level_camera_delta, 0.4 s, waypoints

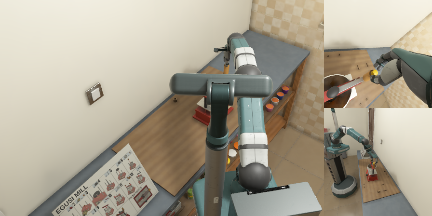R 257 1052 1354, -6 100 0, 13 0 99, 26, tips 15 27 124, 24 68 125, 6 68 125. Base. Camera 1378, -6 71 70, 100 8 0

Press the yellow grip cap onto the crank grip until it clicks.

R501498502500493495499t500500500i500500500m500500500 B500500500
